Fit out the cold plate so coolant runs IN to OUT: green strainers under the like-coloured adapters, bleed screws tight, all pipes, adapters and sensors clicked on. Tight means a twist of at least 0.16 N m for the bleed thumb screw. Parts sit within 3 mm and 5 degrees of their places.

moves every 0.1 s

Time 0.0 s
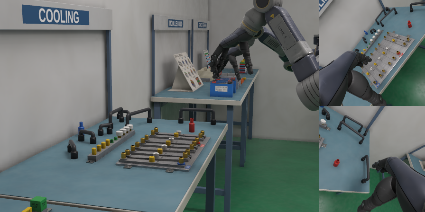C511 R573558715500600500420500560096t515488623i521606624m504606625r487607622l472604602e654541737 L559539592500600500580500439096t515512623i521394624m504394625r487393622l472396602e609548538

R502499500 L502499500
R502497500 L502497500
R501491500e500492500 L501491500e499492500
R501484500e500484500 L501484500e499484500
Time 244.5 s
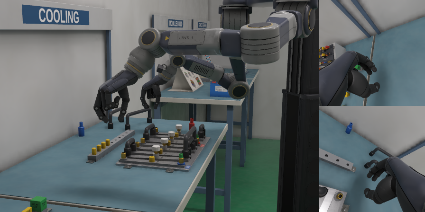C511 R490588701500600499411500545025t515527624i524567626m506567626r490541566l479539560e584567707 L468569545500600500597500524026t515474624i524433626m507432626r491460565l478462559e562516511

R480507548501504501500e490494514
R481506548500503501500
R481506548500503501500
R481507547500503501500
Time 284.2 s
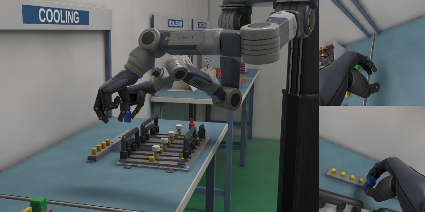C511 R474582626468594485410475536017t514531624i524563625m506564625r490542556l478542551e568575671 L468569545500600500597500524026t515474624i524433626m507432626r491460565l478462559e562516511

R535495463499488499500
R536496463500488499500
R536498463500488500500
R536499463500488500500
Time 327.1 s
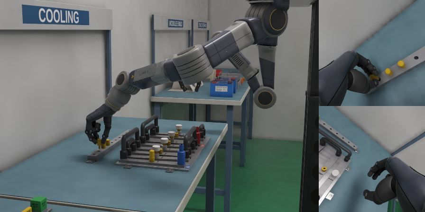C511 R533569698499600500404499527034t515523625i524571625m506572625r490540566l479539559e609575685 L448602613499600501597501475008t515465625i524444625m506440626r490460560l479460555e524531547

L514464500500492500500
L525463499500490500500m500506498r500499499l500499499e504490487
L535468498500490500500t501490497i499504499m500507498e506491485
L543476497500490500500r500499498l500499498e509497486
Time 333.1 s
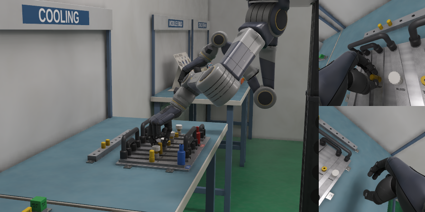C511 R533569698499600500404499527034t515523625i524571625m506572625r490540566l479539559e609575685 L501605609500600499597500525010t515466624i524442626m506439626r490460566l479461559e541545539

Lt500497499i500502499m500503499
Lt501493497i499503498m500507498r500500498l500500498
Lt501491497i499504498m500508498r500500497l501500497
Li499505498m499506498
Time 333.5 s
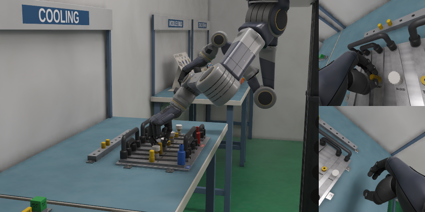C511 R533569698499600500404499527034t515523625i524571625m506572625r490540566l479539559e609575685 L501605609500600499597500525008t515465624i524443625m507440625r490460563l479461557e541545539

L501497500r500500497l501499497
L501496500t501491497r500500497
Lt501490497i499505498m500506498l500500498
Lt501489496i498506498m500507497r499500497l500500498
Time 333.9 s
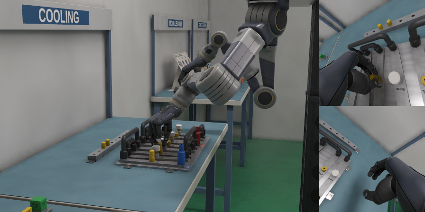C511 R533569698499600500404499527034t515523625i524571625m506572625r490540566l479539559e609575685 L501605609500600499597500525007t515464624i524444625m506440626r491460560l479460554e541545539

Lt501487496m500508497l500500498
Lr500499497l500499498
Lt501490497i499505498m500506498
Lt500497499i500502499m500502499r500500501l500500501
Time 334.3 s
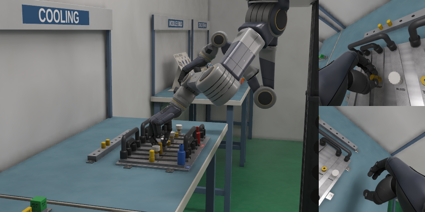C511 R533569698499600500404499527034t515523625i524571625m506572625r490540566l479539559e609575685 L501605609500600499597500525007t515464624i523443625m506441626r490459557l479459552e541545539

L501497500500499500500t500501500i500499500m500499500
Lt500502500i500498500m500498500
L501497500500501500500t500503500i500496500m500496500
L501489500500502500500t500504500i500496500m500496500
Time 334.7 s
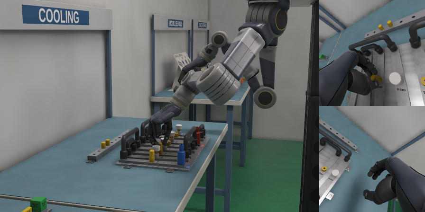C511 R533569698499600500404499527034t515523625i524571625m506572625r490540566l479539559e609575685 L501604609500600499597500524014t515468624i524440625m506437626r490460559l478460554e541545539

L499479501500503500500t500506500i500493500m500495499r500500502l500500502
L489469504500507500500t500504500m500497499l500500503e488484496
L477463507500511500500r500500502l500500503e482477497
L464469510500512500500t500501500r500500502e481478501
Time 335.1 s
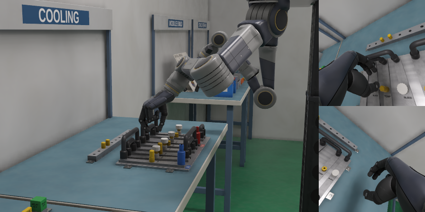C511 R533569698499600500404499527034t515523625i524571625m506572625r490540566l479539559e609576685 L493590611500600499599500512023t515472624i524434625m506433625r490460562l478460557e536538537

L455480512500512500500r500500502l500500502e481480506
L450491513500512500500r500500502e481483509
L449499514501512501500r500500502e482487512
L450506514501512501500r500500502e483491515
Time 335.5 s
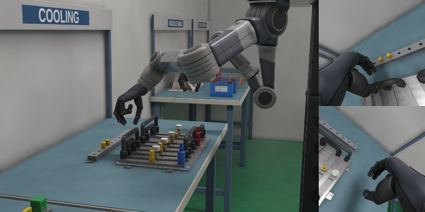C511 R533569698499600500404499527034t515523625i524571625m506572625r490540566l479539559e609575685 L471587618500600500600500494024t515473624i524434625m506433625r490460564l478460558e528531541

L451513513500512501500r500500502l501501501e484494519
L454521511500512501500e486498521
L460526510501511501500e488502522
L473526506501509501500
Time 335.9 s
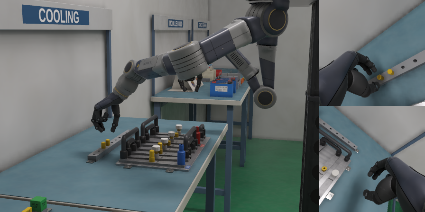C511 R533569698499600500404499527034t515523625i524571625m506572625r490540566l479539559e609575685 L452596623500600500597500477024t515473624i524434625m506433625r490460566l479461559e521529550

L487523502500506501500
L497514500
L501505500500501500500
hold
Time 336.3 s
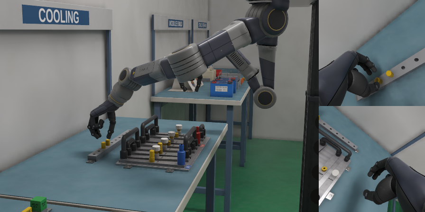C511 R533569698499600500404499527034t515523625i524571625m506572625r490540566l479539559e609575685 L450601623500600500596500472024t515473624i524434625m506433625r490460566l479461559e520531553

hold
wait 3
L502500499
hold
L501499500
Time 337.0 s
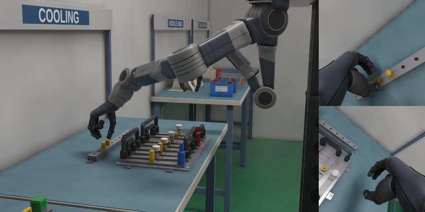C511 R533569698499600500404499527034t515523625i524571625m506572625r490540566l479539559e609575685 L450602623500600500596500473024t515473624i524434625m506433625r490460566l479461559e521531553

hold
hold
L502506499
L503513498500499501500
L502515499
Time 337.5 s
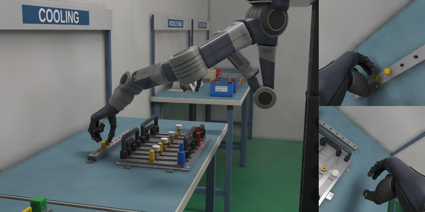C511 R533569698499600500404499527034t515523625i524571625m506572625r490540566l479539559e609575685 L450605623500600500596500473024t515473624i524434625m506433625r490460566l479461559e521533554

L501513500
L502508500
L501502500
hold
hold
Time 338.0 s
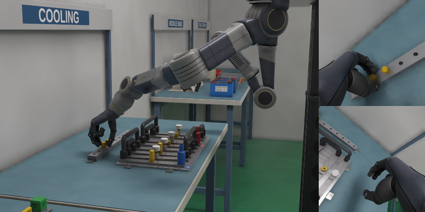C511 R533569698499600500404499527034t515523625i524571625m506572625r490540566l479539559e609575685 L450608622499600500596501473024t515473624i524434625m506433625r490460566l479461559e522535555

hold
hold
hold
L501498501
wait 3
Lt500495500i500504500m500504500
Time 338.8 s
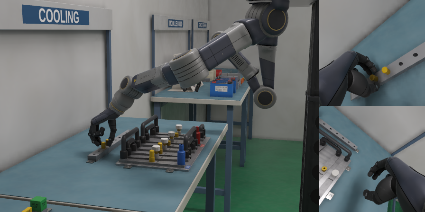C511 R533569698499600500404499527034t515523625i524571625m506572625r490540566l479539559e609575685 L450608623499600500596501473024t515472624i524434625m506433625r490460566l479461559e522535555

hold
Lt500495500i500505500m500504500
Lt500496500i500505500m500504500
Lt500496500i500505500m500504500
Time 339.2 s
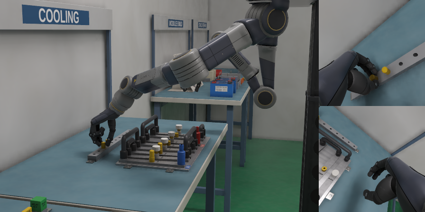C511 R533569698499600500404499527034t515523625i524571625m506572625r490540566l479539559e609575685 L450608623499600500596501473012t515467624i524440625m506439625r490460566l479461559e522535555

Lt500496500i500505500m500504500
Lt500501500i500505500m500499500
Li500505500m500499500
Li500506500
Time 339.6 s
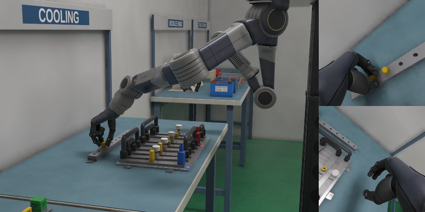C511 R533569698499600500404499527034t515523625i524571625m506572625r490540566l479539559e609575685 L450608623499600500596501473010t515467625i524446626m506439625r490460566l479461559e522535555

Lt500494499i499501499m500503499
Lt500492499i499501499r500500498l500500498
Lm500503499r500500497
L502496500i500502499m500504499l500500497
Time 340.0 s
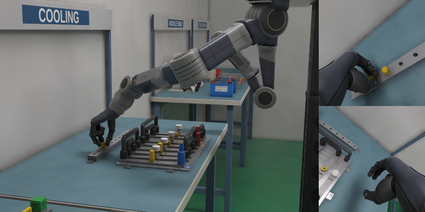C511 R533569698499600500404499527034t515523625i524571625m506572625r490540566l479539559e609575685 L450608623499600500596500473006t515464625i523447625m506439626r490460563l479461557e522535555

L502491500t500495498r500500497
L501485500m500505498r500500497l501499498e497491497
L501481500500499500500t500494498l501499498e496489496
L506475501500496500500r500499498e497490495
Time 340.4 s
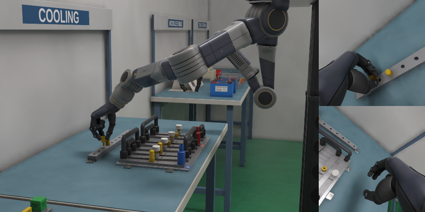C511 R533569698499600500404499527034t515523625i524571625m506572625r490540566l479539559e609575685 L451601623499600500597501475006t515464624i524448625m506439625r490460561l479460555e521532553

L513466503500493500500e498490494
L523463505500491500500l500499499e499491494
L535468508500490500500t500493498m500505498r499499498l500499498e500494495
L543477510500489500500t500492498m500506498e501500498
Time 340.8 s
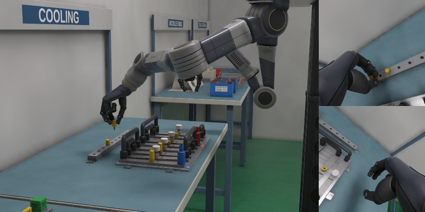C511 R533569698499600500404499527034t515523625i524571625m506572625r490540566l479539559e609575685 L460588625499600500599501486006t515464624i524448625m506439625r490459559l479459553e521528550

L547485512500489500500r500499498l500500498e500505504
L550493513500490499500r500499498e500509509
L551500513500490499500l500500499e499511514
L551505513499489499500
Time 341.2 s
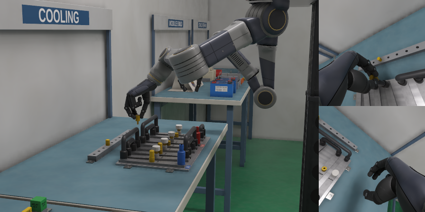C511 R533569698499600500404499527034t515523625i524571625m506572625r490540566l479539559e609575685 L481584630499600501600501503005t516464625i524448625m507439626r490458557l478459552e522532552

L551509513499489499500
L549513513500490500500
L546516512500490500500e504521524
L538518509500492499500t500493498r500499499e504517522
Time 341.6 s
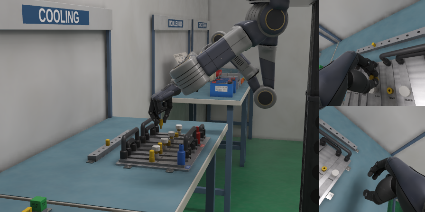C511 R533569698499600500404499527034t515523625i524571625m506572625r490540566l479539559e609575685 L504590636499600500598501520005t516464625i524448625m507439626r490458557l478459551e523541562

L525518506500494499500t500495498i499500500m499505498r500499500
L513513503499496500500r500500501l501500501
hold
Li500501500r500501501
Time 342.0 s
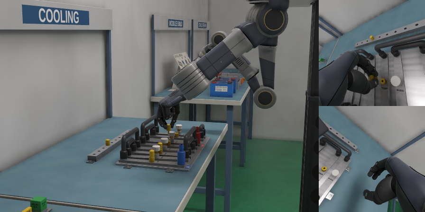C511 R533569698499600500404499527034t515523625i524571625m506572625r490540566l479539559e609575685 L509595637499600500597501525006t516464624i523447625m506439626r490457557l479459552e524545567

L501500499
hold
L501503500
L500508500
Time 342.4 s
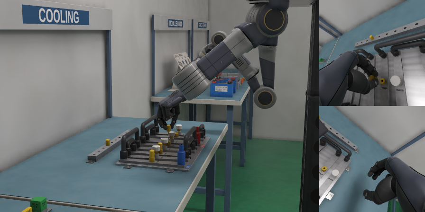C511 R533569698499600500404499527034t515523625i524571625m506572625r490540566l479539559e609575685 L509596637499600500597501525006t516464624i523447625m506439626r490458558l479459552e525545566

L500511500501500499500
L500512500
L500510500t499495498r500500501l500500501
L500506500
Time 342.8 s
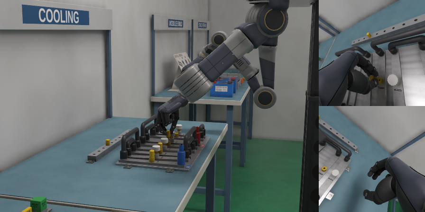C511 R533569698499600500404499527034t515523625i524571625m506572625r490540566l479539559e609575685 L508601637500600501597500525006t515464624i523447625m506439626r490458558l479459553e526547566

L501505500
L501506500
L501507500
L501507500e499499501
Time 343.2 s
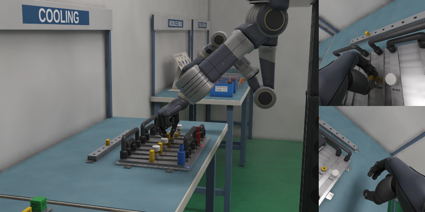C511 R533569698499600500404499527034t515523625i524571625m506572625r490540566l479539559e609575685 L508604637500600500597500525006t515464624i523447625m506439626r490458559l478459553e527548566

L501505500
hold
hold
hold
hold
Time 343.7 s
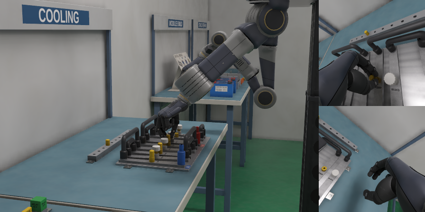C511 R533569698499600500404499527034t515523625i524571625m506572625r490540566l479539559e609575685 L508605637500600501597500525006t515465624i523447625m506440625r490458559l478459553e527548566

L501500499
hold
L501500499
hold
Lt498495499m500505498
